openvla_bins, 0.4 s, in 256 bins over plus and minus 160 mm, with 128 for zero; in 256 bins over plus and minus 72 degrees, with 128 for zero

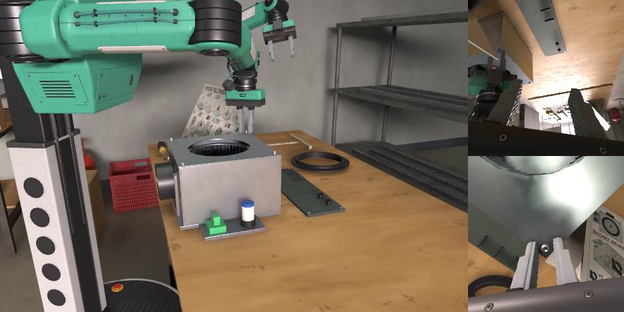R 37 -84 1120, 3 96 29, -92 -9 38, 19. L 164 -339 1225, 6 94 -35, 96 -15 -22, 56. Base. Camera 439, -3 -95 -30

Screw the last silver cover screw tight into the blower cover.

128 128 128 128 139 132 10 128 128 128 128 128 128 129 128 128 128
